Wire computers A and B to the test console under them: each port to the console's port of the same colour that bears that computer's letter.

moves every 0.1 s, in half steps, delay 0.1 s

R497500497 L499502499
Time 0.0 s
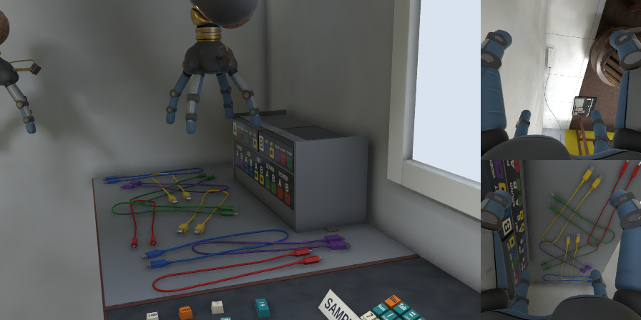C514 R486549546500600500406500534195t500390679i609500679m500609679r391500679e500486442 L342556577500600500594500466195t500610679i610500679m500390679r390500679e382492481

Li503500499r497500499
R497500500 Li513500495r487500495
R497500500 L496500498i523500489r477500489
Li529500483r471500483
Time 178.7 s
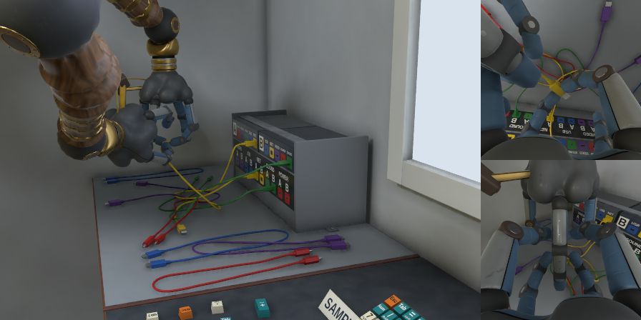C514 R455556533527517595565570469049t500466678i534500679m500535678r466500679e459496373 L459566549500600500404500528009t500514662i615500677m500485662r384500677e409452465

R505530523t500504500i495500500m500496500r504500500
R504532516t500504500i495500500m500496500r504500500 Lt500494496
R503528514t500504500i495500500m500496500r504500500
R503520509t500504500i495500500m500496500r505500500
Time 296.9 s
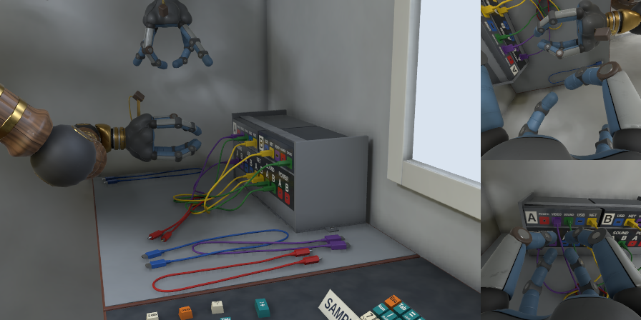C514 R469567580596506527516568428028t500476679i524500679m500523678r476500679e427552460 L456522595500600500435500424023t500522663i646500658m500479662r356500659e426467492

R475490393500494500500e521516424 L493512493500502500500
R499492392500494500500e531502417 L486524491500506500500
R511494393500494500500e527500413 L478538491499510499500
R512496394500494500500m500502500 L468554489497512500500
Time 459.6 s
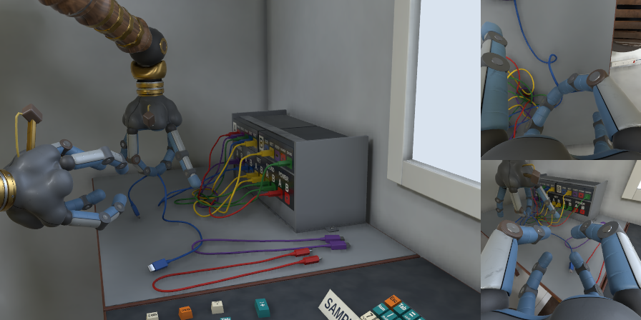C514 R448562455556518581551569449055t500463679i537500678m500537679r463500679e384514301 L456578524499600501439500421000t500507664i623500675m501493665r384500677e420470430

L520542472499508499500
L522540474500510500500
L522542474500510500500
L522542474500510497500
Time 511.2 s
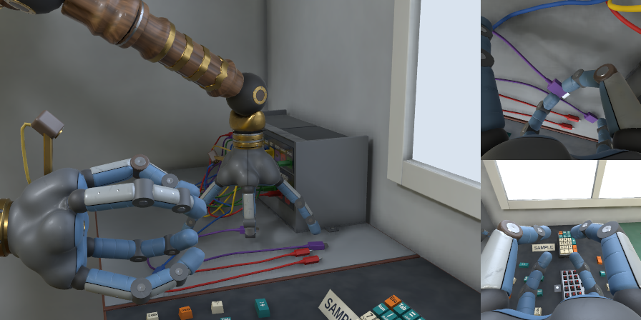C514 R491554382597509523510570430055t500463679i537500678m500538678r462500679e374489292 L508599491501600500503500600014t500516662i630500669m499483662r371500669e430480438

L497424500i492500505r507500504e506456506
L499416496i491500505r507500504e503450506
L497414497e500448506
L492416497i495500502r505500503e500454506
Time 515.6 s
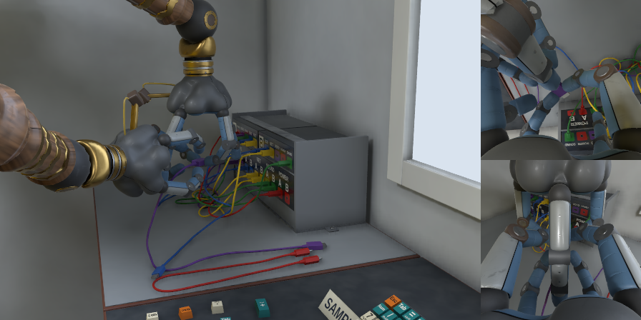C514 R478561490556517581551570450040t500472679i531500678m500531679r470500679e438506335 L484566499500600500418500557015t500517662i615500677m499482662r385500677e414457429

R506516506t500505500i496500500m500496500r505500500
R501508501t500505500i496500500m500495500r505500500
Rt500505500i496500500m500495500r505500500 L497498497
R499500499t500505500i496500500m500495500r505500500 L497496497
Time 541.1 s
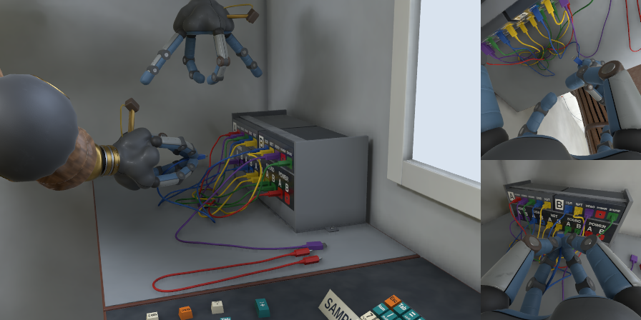C514 R474567521575514564539569439001t500491678i511501678m501512679r488499678e449526372 L485528538499600499554500416027t500524663i646500658m500477662r354500658e429443445

R467518595502528496500 L501522527501554499500e547516543
R468518591502528496500 L502520526501552499500e551538539
R470518590502526496500e443564660 L502522526500550500500
R473518584502524496500e422572638 L501522524500546500500
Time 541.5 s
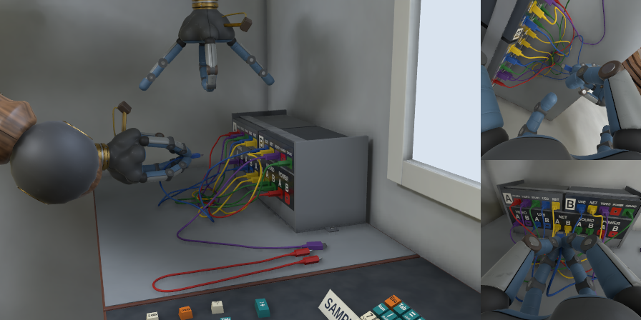C514 R468571541587512547527568432001t500491678i511501678m501512679r488499678e444543406 L485533544500600500516500401028t500524663i646500658m500477662r354500658e434445449

R479516576502520496500e408572621 L501520521500544500500
R484518570500520497500e407560614 L501518521501544499500
R507524562500516497500e430528606 L502520526501550499500
R534534556501510499500 L501524533500558500500
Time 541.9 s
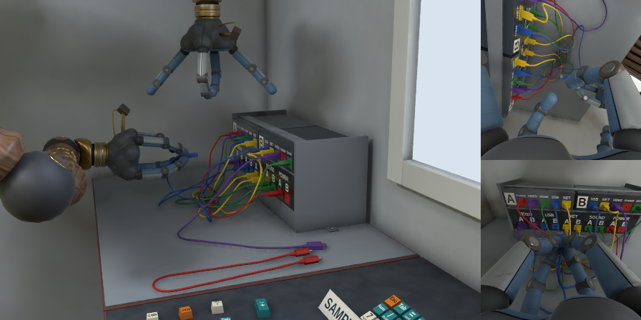C514 R466575558594511532517568428001t500491678i511501678m501512679r488499678e427557430 L486538550500600500481500402028t500524663i646500658m500477662r354500658e439446454

R558536544501504499500 L503528535500564500500
R571536531 L505530537500566500500
R569534520 L502528534500568500500e545506567
R561534514 L502528534501568499500e542502567
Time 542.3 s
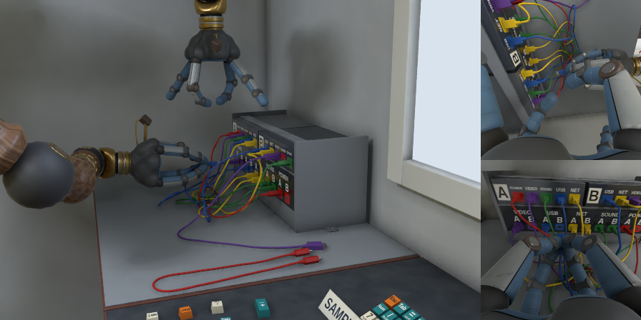C514 R479583567595510528514568428001t500491678i511501678m501512679r488499678e422556442 L487544558499600500437499423028t500524663i646500658m500477662r354500658e444447461

R546532511 L501526535501566499500e542508567
R535528508 L501526535501564499500e542510570
R521518505 L501524530500556500500
R508506500500500500500 L502518523500544500500
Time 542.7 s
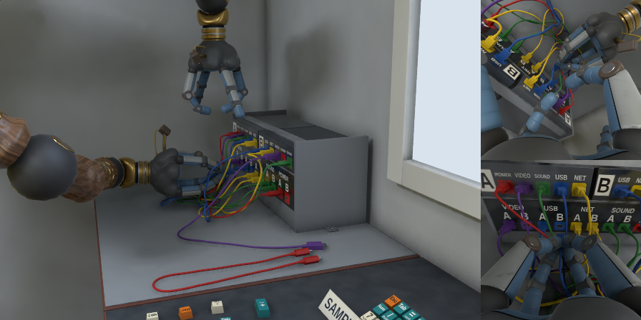C514 R488589570595510529515568428001t500491678i511501678m501512679r488499678e422554446 L488550567500600500407500463028t500524663i646500658m500477662r354500658e449446469

L500512511501526499500
L499504501
hold
hold
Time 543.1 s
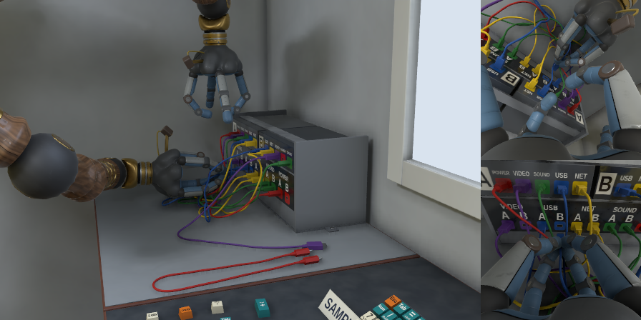C514 R489590570595510529515568428001t500491678i511501678m501512679r488499678e422553447 L489552569500600500402500478028t500524663i646500658m500477662r354500658e452447473

R513500502
R527500508497500500500
R531500509
R527500508497500500500
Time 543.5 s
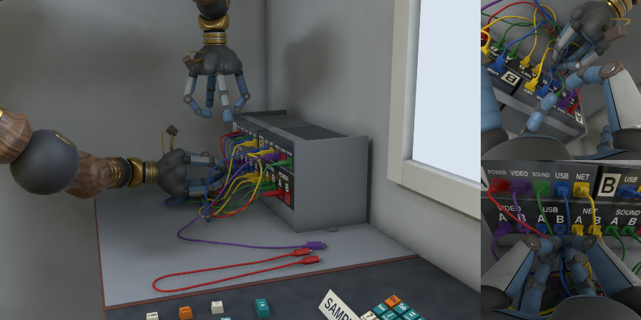C514 R493590571595510528514567427001t500491678i511501678m500512679r488499678e423552449 L489552569500600500402500478028t500524663i646500658m500477662r354500658e451447473

R520500503r514501492
R513500499
R508500500t500507496i490500494m499488493r512502493
R508500500t500506497i492500496m499490495r510502495
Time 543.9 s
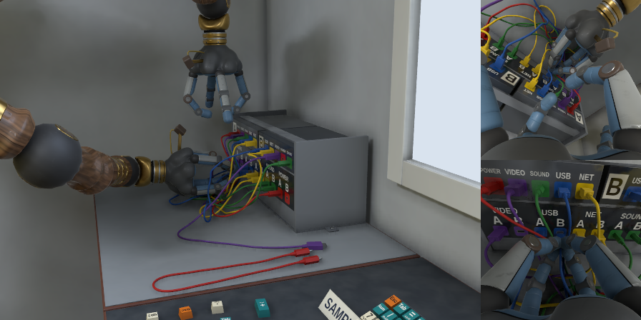C514 R497590573595511528514566426001t500491678i509500677m501511678r488498678e423550451 L488552569500600500402500478028t500524663i646500658m500477662r354500658e451447473

R508500500i492499495m499489494r510502494
R511500500t500507496i490499494m499488493r512502493 L499500499
R511498500t500508495i488499493m499486492r514502492
R510498499t500509495
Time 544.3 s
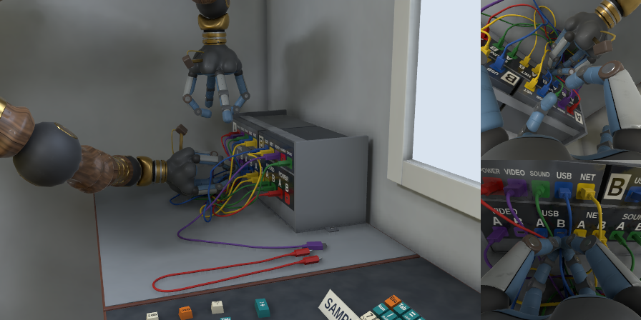C514 R498590573595511528514566426001t500491678i509501677m501511678r488498678e423550452 L488552569500600500403500478028t500524663i646500658m500477662r354500658e451447473

hold
hold
R514500497511498503500t500514491i481499487m499478486r522502486
R518498496520498506500t500518488i475499482m499473481r527502481
R520498495504500502500m499472480
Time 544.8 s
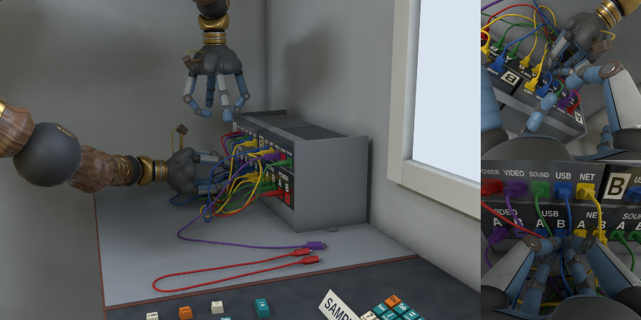C514 R498590573595511529513569429000t500491678i509501677m501511678r488498678e423550451 L488552569500600500403500478028t500524663i646500658m500477662r354500658e452447473

R518498496486500494500r528501481
R520498498476500490500i474500481
R520498498473500490500
R521498496493502496500
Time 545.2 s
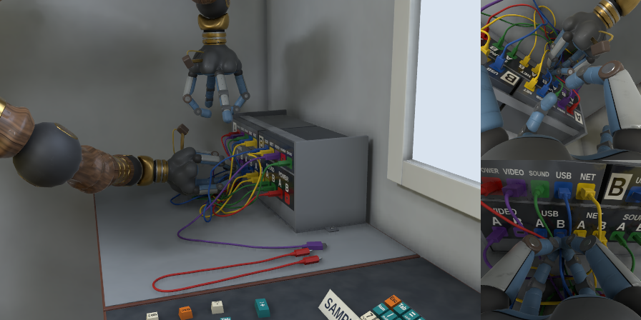C514 R498590573595511529515564425000t500492678i509501677m500511678r488498678e423549451 L488552569500600500403500478028t500524663i646500658m500477662r354500658e452447473

R524498496514502503500
R524498496515500505500
hold
hold
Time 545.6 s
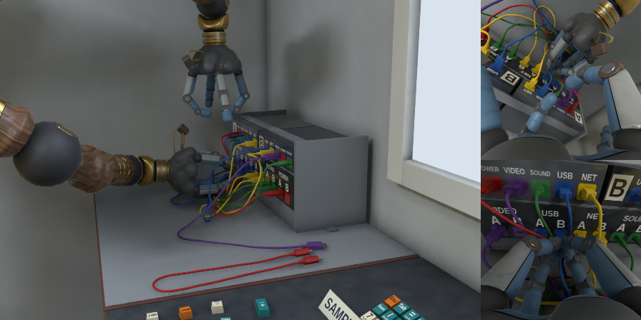C514 R498590573595512529514566426000t500492677i509501677m501511678r488498678e423549451 L488552569500600500403500478028t500524663i646500658m500477662r354500658e452447473

hold
R528498498
R533498499
R537498498
R534498498501502499500
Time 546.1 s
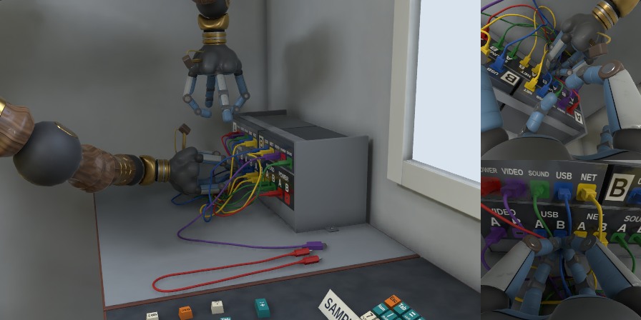C514 R499590573595512529514566426000t500492678i509501677m501511678r488498678e424549451 L488552569500600500403500478028t500524663i646500658m500477662r354500658e452447473

hold
hold
hold
R526498495
R517498492 L500502494500502500500t500497500m500502500
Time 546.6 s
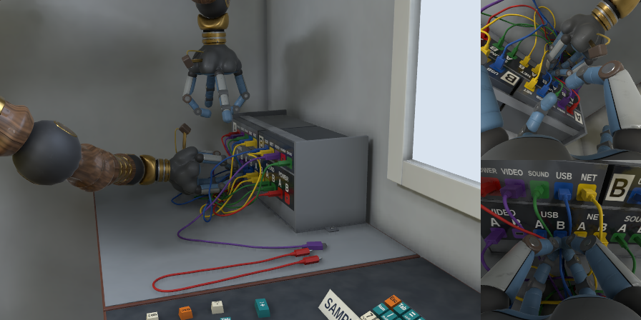C514 R499590573595512529514566426000t500492678i509501677m501511678r488498678e423549452 L488552569500600500403500478028t500524663i646500658m500477662r354500658e452447473

R510498490 L499504482500508500500t500495500m500504500
R503498489i475499482m499473481r527502482 L495504463500516500500m500504500
R502500487t500510492i483499488m499481487r519502487 L491508439500526500500t500499499i499500501m500502499r501500501e493498487
R502500487t500497498i500500497m499498496r503502496 L491510415500536500500t500497498i495500504m500506497r504500503e484494474
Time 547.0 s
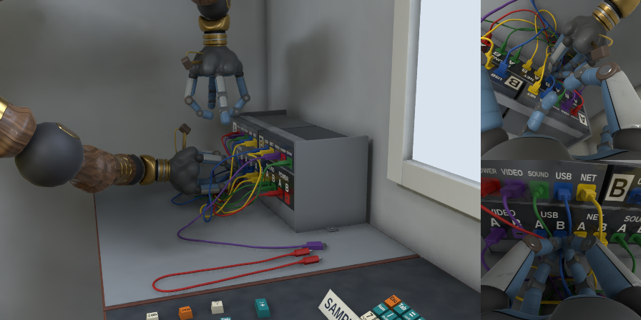C514 R499590573595512529514566426000t500491678i509500677m501511678r488498678e424550451 L489553566500600500401500484020t500520663i646500658m500480663r354500658e450447470

R500500489t500488501i512500501m499510500r491502500 L490514394500544500500t500499500i500501500m500501500r500501500e474494461
R499500490t500487502i515501503m499513502r490503502 L488518381501552501500t500497499i498500502m500503498r502500501e466498453
R496500493t500489502m500515503r490504502 L489520375501556501500t500496498i493500506m500506497r508500506
R493500493t500496501i508500502m500512503r491504502 L490520374500556500500t500501501i502500498m500499502r498500498e458532435
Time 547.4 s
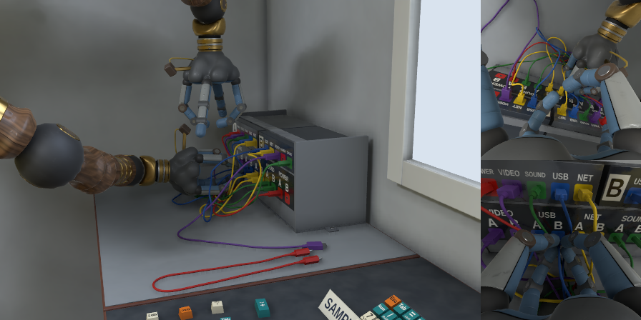C514 R499590572595511528514566426015t500481678i516500677m500515677r483497677e424550450 L487556544500600500401500517015t500518662i644500659m500483661r356500659e440444456

R480502491i505499501m500509502r493505502 L491520375500556500500t500502502e456538437
R464502485r494505502 L490520374500556500500e454520450
R447496482t500501500 L490520374500556500500e454504461
R434486477i499500500r498502501 L490520374500556500500e454500466
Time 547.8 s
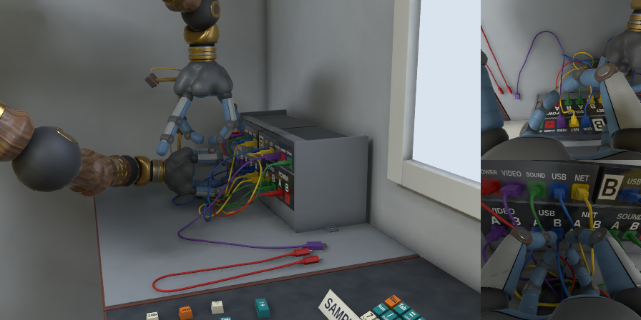C514 R495589571595511528514566426030t500477679i524500679m500526679r475501679e424551448 L484560517500600501418500557016t500518663i645500658m500483663r355500658e423448438

R420470471i498500500m499500501r502499500 L489520372499556501500e457502469
R410452464m499498500r504498499 L489518372499556501500e458502474
R411448444500496500500m499497500r504498499 L489520375499556499500e462504478
R421452426500490500500t500496500i502500500m500499499r499499500e514516437 L494522381499554499500e468506481
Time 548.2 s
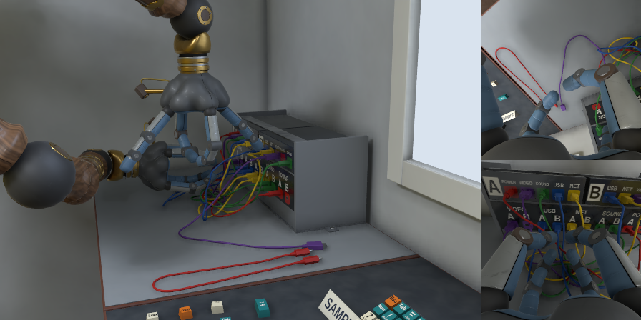C514 R479583565595512529514566426030t500478679i523500679m500528680r475501679e423556440 L482564490500600501449499586016t500518663i646500657m500482663r354500657e408449427

R447466415501488499500t500491500i508500500m500505499r493499500e527502424 L518526408500544500500e503514497
R471482412500486500500t500486500i514500500m500511499r487499500e529500417 L544530444499530501500
R484488411500486500500e522500410 L560530470497522500500
R484490411500486500500r492500500 L568530496499512499500
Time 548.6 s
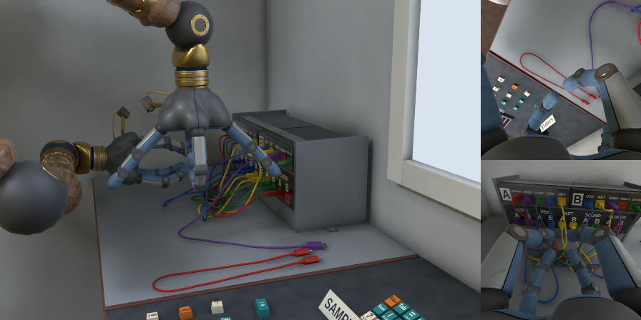C514 R466575551592512537520567428037t500471679i527500679m500528679r473500679e428559419 L484569471500600501479499598016t500518663i646500657m500482663r354500657e403453424

R479488409501486501500i503500500 L575526517499504499500
R478486408501484501500 L581528527
R480484401500482500500 L588530532e592540556
R478486393499482501500 L591532532e595540564
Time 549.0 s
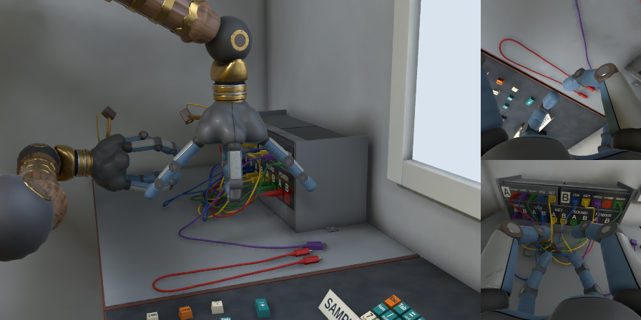C514 R462572529586513549528567432054t500463679i537500679m500537679r463500679e431557394 L503576472499600500487500599016t500518663i646500657m500482663r354500657e416462429

R476484385500480503500 L590530530e589542567
R474482378500478503500 L583528529e581542567
R474484372500478503500 L565522524500498497500e564534558
R473484371500476503500 L543514516e546524545
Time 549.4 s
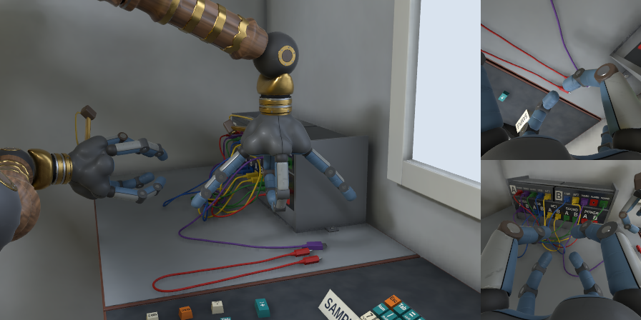C514 R456568506577515561537568437054t500463679i537500679m500537679r462500679e435544363 L522583478499600500487500599016t500518663i646500657m500482663r354500657e432471440

R472484372500476503500 L521508508e529512530
R473484374500476503500
R474486383501478501500
R478488399501482501500
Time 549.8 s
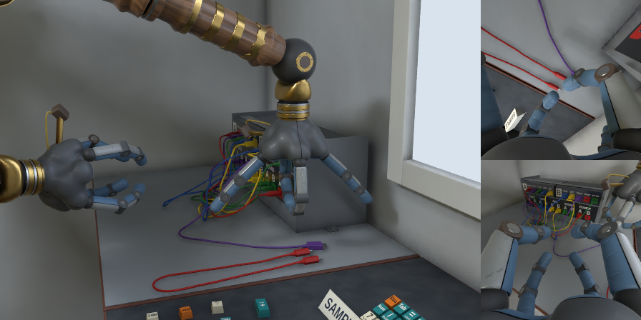C514 R450564479565516574546569444054t500463679i537500679m500537679r462500679e428518330 L528585480499600500486500599016t500518663i646500657m500482663r354500657e437474445

R485492423500486503500
R490496446499490501500
R494500470500494500500
hold
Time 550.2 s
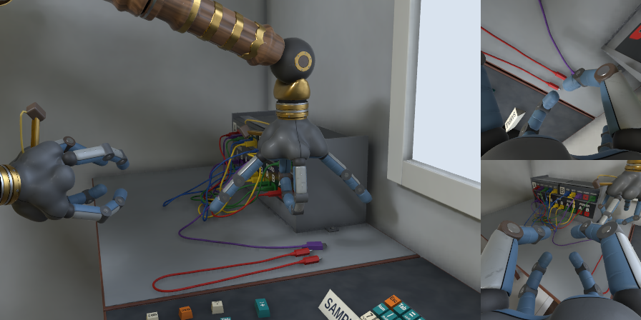C514 R446562463558517580550570449054t500463679i537500679m500537679r462500679e417501313 L528585480500600500486500599016t500518663i646500657m500482663r354500657e437474445

L499500499
hold
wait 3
R502500496
hold
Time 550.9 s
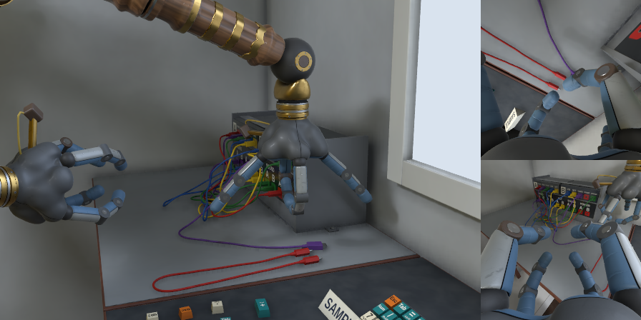C514 R445562461556517581551570450054t500463679i537500679m500537679r462500679e416500312 L528585480500600500486500599016t500518663i646500657m500482663r354500657e437474445

hold
hold
L494516503500506500500
L490534507500514500500
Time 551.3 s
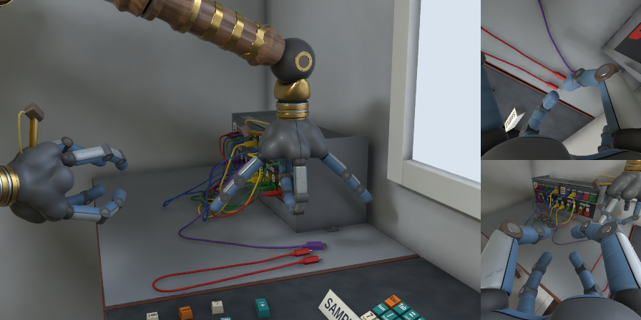C514 R446562461556517581551570450054t500463679i537500679m500537679r462500679e416499312 L528585480500600500487500599016t500518663i646500657m500482663r354500657e437474445

L486556511500522500500
L484566512500526500500e521534522
L486562514500524500500e519528523
L488550511500520497500e515524519
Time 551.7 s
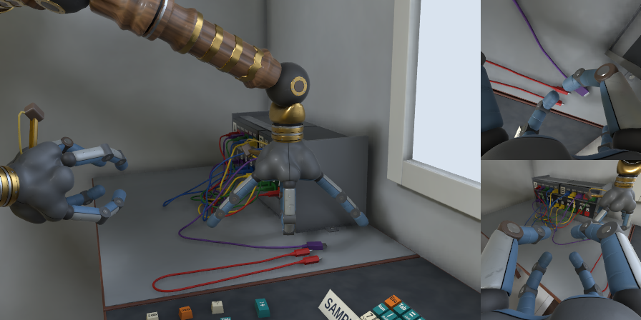C514 R446562461556517581551570450054t500463679i537500679m500537679r462500679e416500312 L526597483499600500504500600016t500518663i646500657m500482663r354500657e438479446

L491536505500512497500
L493526501500504500500
L496522498
L500518497t500497500m500503500
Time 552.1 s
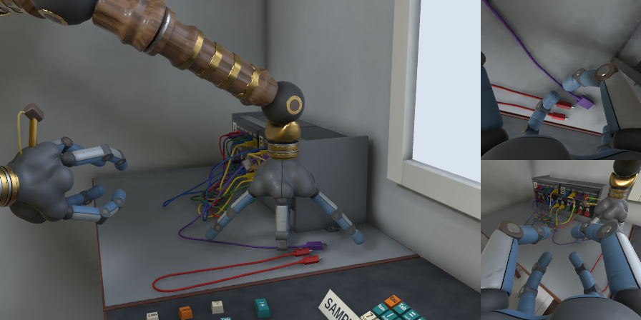C514 R446562461556517581551570450054t500463679i537500679m500537679r462500679e416499312 L524605485500600500511500599016t500518663i646500657m500482663r354500657e439484447

L500514497t500495500m500505500
L499508499t500495500m500505500
L497506500t500495500m499505500
Lt500495500m499505500
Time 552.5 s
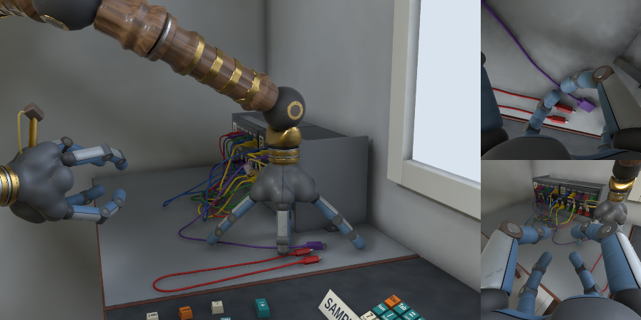C514 R446562461556517581551570450054t500463679i537500679m500537679r462500679e416499312 L525607484500600500511500599007t500513662i646500657m500486663r354500657e439486448

L497508500t500496500m500505500
Lt500496500m500505500
Lt500496501m500504501
L497506500m500505501
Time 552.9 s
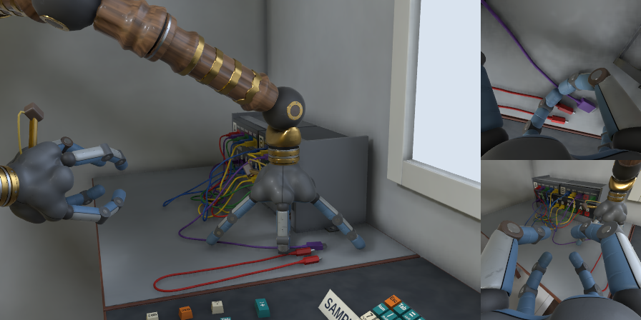C514 R446562461556517581551570450054t500463679i537500679m500537679r462500679e416499312 L525607484500600500511500599000t500508663i646500657m500491663r354500657e439486448

L497500500t500499500m500501500
L497494500t500496496i497500502m500507495r502500502
L494488500t500492493i493500506m500512490r506500505
L490482498t500490492i492500506m500515488r508500506
